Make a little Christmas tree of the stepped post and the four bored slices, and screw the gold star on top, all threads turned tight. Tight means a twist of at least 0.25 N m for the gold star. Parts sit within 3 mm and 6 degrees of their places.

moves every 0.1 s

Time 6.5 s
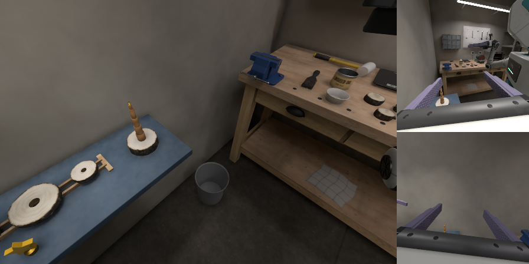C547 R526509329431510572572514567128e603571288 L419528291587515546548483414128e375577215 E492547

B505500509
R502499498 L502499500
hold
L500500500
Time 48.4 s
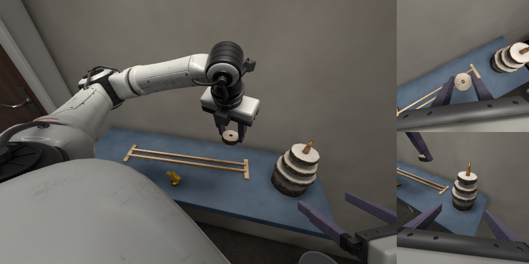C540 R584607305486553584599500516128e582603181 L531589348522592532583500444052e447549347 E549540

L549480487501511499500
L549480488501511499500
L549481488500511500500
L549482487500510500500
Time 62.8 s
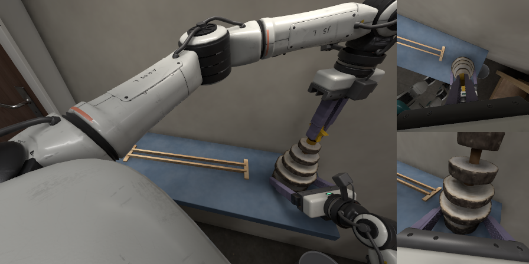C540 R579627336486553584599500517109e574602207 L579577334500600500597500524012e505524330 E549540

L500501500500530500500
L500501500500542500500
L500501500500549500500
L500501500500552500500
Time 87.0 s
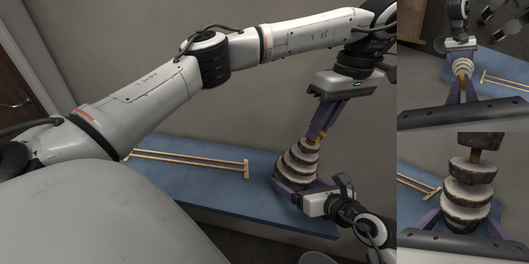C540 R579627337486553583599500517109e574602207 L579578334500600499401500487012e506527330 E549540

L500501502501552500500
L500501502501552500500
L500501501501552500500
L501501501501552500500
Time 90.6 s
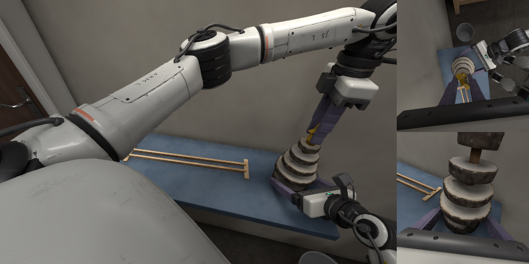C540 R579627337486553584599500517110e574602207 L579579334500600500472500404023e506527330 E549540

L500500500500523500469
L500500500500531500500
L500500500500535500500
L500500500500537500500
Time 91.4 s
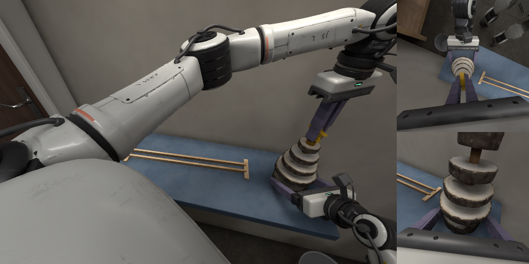C540 R579627337487553584599500516109e574602207 L579579334500600500403500475012e506527330 E549540

L500500500500532500500
L500500500500527500500
L500500500500520500500
L500500500500512500500
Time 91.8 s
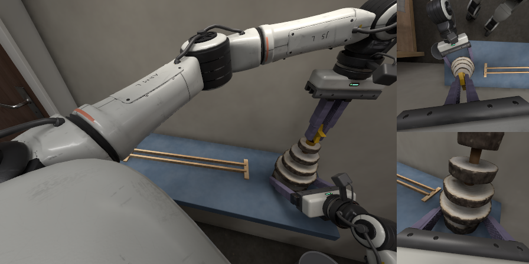C540 R579627337488553584599500515109e573603207 L579579334500600500400500507014e506527330 E549540

hold
hold
L500500499500502500536
hold
hold
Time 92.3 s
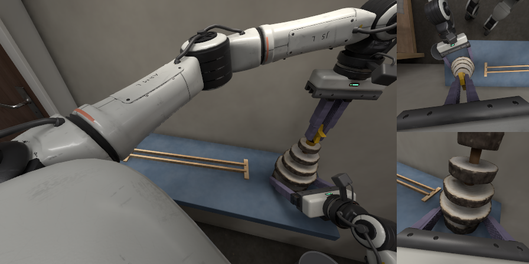C540 R579627337487553584599500515109e573603207 L579579334500600500400500508024e506527330 E549540

hold
hold
hold
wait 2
L500497500
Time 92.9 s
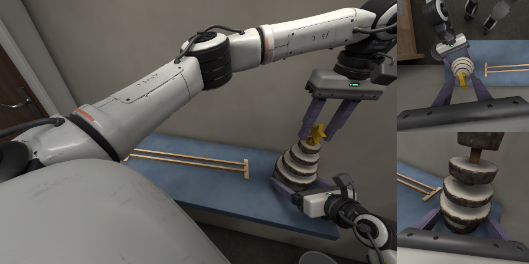C540 R579627336486553584599500517109e574602207 L579579334500600500400500510050e506527330 E549540

L500490500
L500482500
L500476500
L500472500
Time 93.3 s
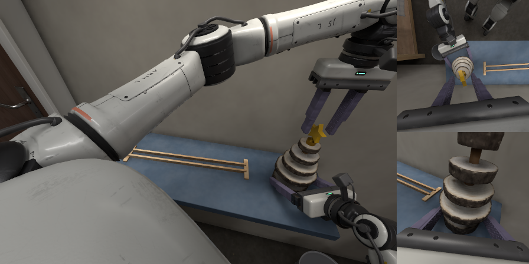C540 R579627337486553584599500517109e574602207 L579572334500600500400500510050e507524328 E549540

L500477500
L499484500
L500492500
hold
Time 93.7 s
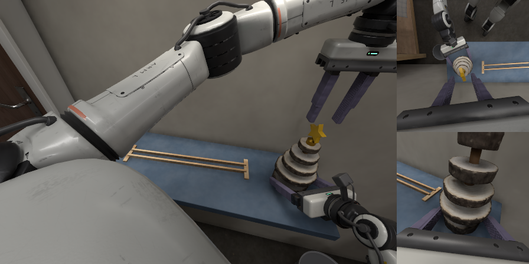C540 R579627336486553584599500516109e574602207 L579564334500600500400500510050e508520326 E549540

hold
hold
R499500500500500500519 L491499496e488496508
L482497490e477492515
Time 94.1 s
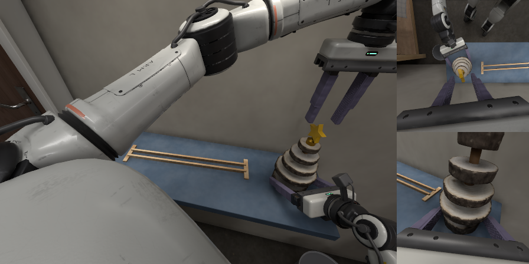C540 R579627336486553584599500516109e573602207 L576564333500600500400500510050e506519327 E549540

R500500499 L471495485e466487519
R500500497 L464494481e462487519
R502499490 L460493479e460485516
R504497482 L460493479e463488513
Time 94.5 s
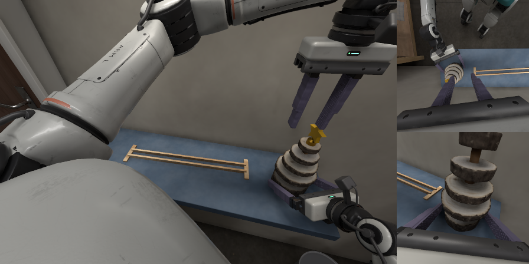C541 R579626333486553584599500516128e574603205 L561561324500600501400500510050e491513335 E549540

R506495472 L464494480e470493510
R506493464 L471495484
R506487464 L479496488
R506482467 L486497492
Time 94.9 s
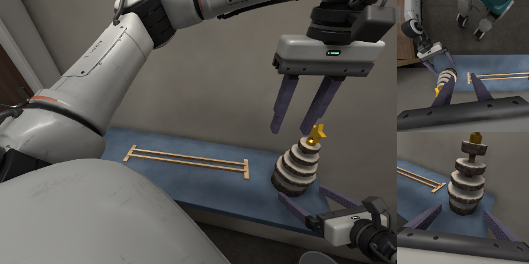C540 R582622319487553584599499516128e577605192 L549560318500600500400500510050e480511339 E549540

R505480472 L493499496
R504480476
R503484483
R502489489
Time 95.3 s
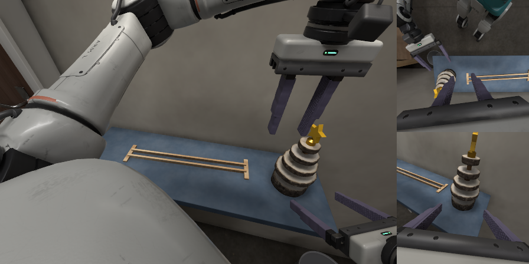C540 R583614309486553584599500516128e580604183 L548559318500600500400500510050e479511339 E549540

R502495494
hold
hold
hold
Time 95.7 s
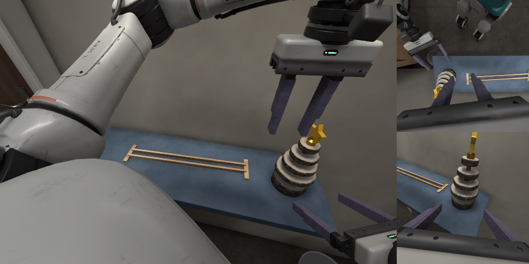C540 R584613308486553584599500516128e581604182 L548559318500600500400500510050e479511339 E549540

hold
hold
hold
hold
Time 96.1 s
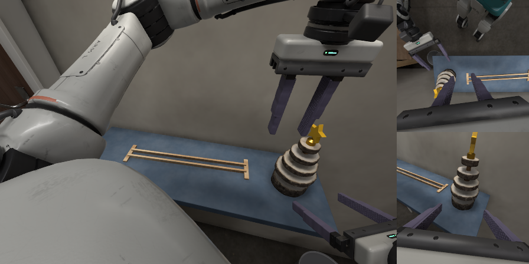C540 R584613308486553584599500516128e581604182 L548559318500600500400500510050e479511339 E549540

hold
hold
hold
hold
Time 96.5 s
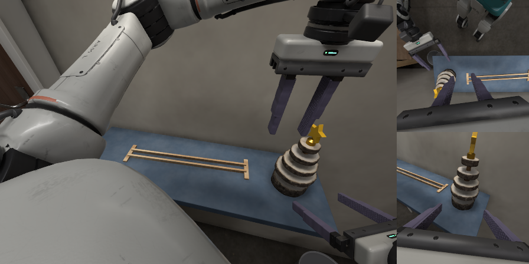C540 R584613308486553584599500516128e581604182 L548559318500600500400500510050e479511339 E549540

done
